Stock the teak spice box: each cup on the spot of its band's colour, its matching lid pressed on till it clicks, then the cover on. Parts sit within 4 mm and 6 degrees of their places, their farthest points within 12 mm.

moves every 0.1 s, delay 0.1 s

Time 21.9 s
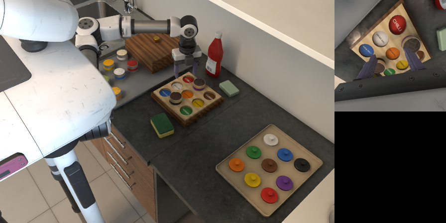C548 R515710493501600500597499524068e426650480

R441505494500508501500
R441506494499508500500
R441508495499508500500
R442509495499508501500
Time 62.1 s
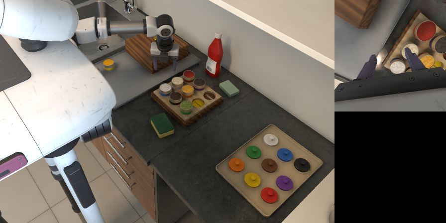C548 R494710506501599513600500491068e407651474

R447505524
R447506524497500501500e469511483
R447508524497500501500e472511483
R448509524496500501500
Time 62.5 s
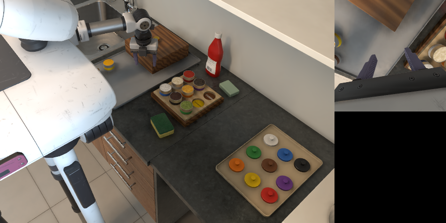C548 R472712515501600508600500491068e394655466

R448510524497500501500
R448510523497500500500
R448511523497500500500
R449512523497500501500
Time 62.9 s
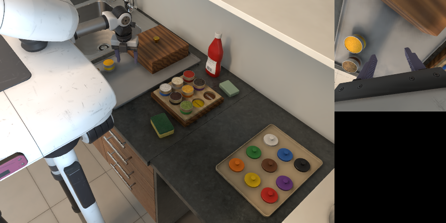C548 R451716525501600504600499491068e386658460

R453513522498500501500
R458512519498500500500
R469510514
R480507509499500501500
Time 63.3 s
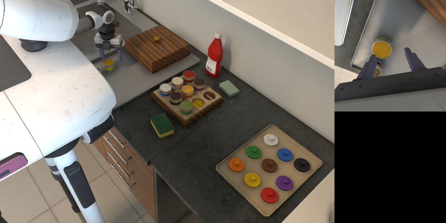C548 R433721532501600500600499491068e383661458

R491504505
R497501502
hold
hold
R501502500500497500500
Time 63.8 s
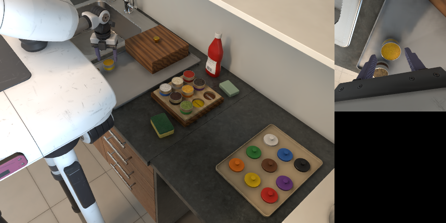C548 R431722533500600500600500490068e383661458

R501506500500494500500
R500514500500493500500
R500519500500495500500
R500517500
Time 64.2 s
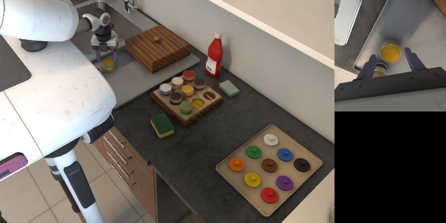C548 R431727533500600500600500498068e383664458

R500511500500499500460
R500506500500500500460
R500503500500500500460
R500501501500500500460
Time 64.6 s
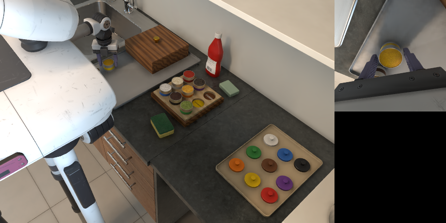C548 R431730533500600500600500499051e383665458

R500500500500500500460
R500500500500500500490
R500500500500500500490
R500500500500500500490
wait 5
R500495500
R503489498
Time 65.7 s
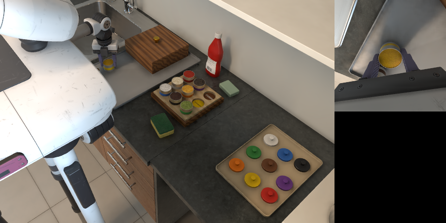C548 R431730533500600500600500499051e383665458

R510482494
R519478488
R530478481500501500500
R539481476
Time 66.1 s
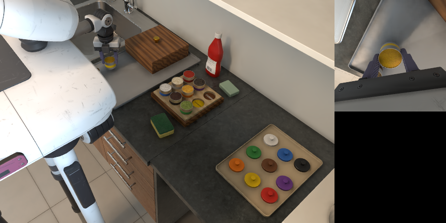C548 R437723530500600500600500499051e383660458

R545484473500501500500
R546486471500501500500
R547488471500502500500
R547488471e516496513
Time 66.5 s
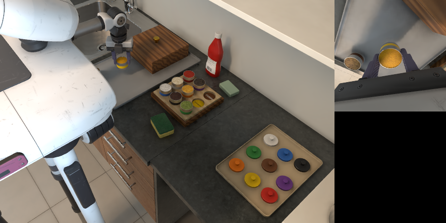C548 R455716519499600500600501497051e387656461

R547488471499501499500
R547489470499501499500
R547489471
R548490470500502500500
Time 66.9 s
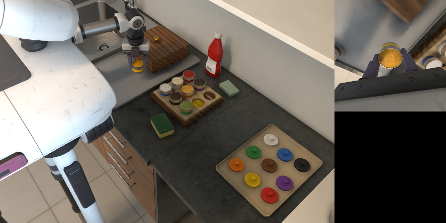C548 R474712507500600500600500496051e396654468

R548492471
R548494471
R548497470500501500500
R548499470
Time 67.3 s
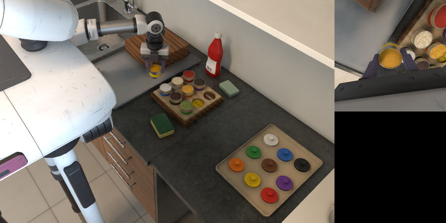C548 R494709496500600500600500494051e409651475

R548501470500502500500
R547502470
R547503470
R547504471500501499500
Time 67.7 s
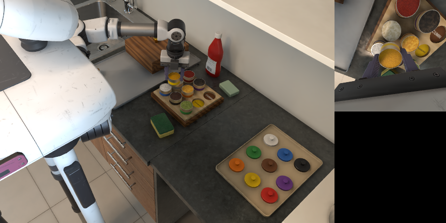C548 R514709484499600500600501492051e427650481

R545505473
R540506476499501499500
R529505481
R518504488500501500500
